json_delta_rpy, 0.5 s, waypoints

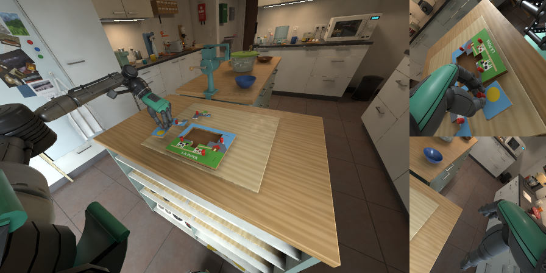R 564 -78 459, 0 0 -100, 100 0 0, 96, tips 15 -12 123, 21 106 124, 4 106 125, -13 107 122, -28 104 102. L 465 460 71, 1 0 -100, -12 99 0, 6, tips 15 -35 124, 24 -57 125, 6 -56 125, -10 -40 59, -21 -40 54. Base. Head 31 30. Camera 155 46 381, 64 44 -62, 50 -86 -9

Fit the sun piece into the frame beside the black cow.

{"right": {"position": {"x": -0.2, "y": 0.2, "z": 0.0}}, "left": {"position": {"x": 15.0, "y": -23.5, "z": 13.1}, "rotation": {"roll": -0.1, "pitch": 0.3, "yaw": 49.2}, "grip": 0.00, "thumb": {"thumb_x": 0.4, "thumb_y": -8.4, "thumb_z": -2.2}, "index": {"index_x": -0.8, "index_y": 3.7, "index_z": -1.2}, "middle": {"middle_x": 0.0, "middle_y": 4.0, "middle_z": -2.0}, "ring": {"ring_x": 0.0, "ring_y": -1.7, "ring_z": -2.6}, "little": {"little_x": -0.1, "little_y": -1.3, "little_z": -2.3}}, "base": {"forward": 0.1, "left": 0.0, "turn_left": 0.0}}
